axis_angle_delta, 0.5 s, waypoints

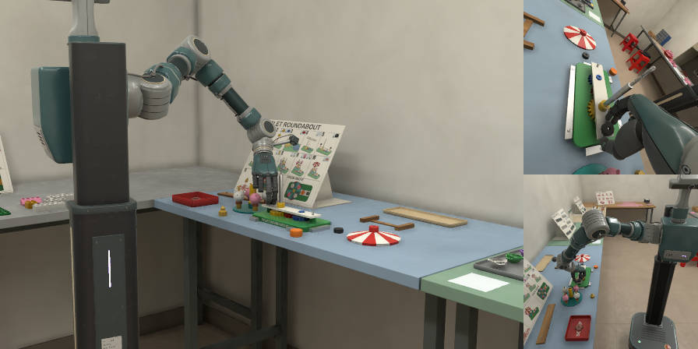R 159 -565 57, 0 -1 -100, -94 35 -1, 31, tips 15 24 124, 23 70 125, 6 70 125, -10 40 66, -22 39 59. Base. Camera -1556 307 424, 89 -44 -15, -44 -90 0

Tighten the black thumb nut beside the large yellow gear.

position: 0.0 0.1 0.0; rotation: -0.38 0.08 -0.92 0.2; gripper: 0.6; thumb: 0.1 1.2 -0.2; index: 0.0 -0.8 -0.1; middle: 0.0 -0.9 -0.1; ring: 0.0 0.0 -0.2; little: 0.0 0.0 -0.1
base: 0.0 0.0 0.0
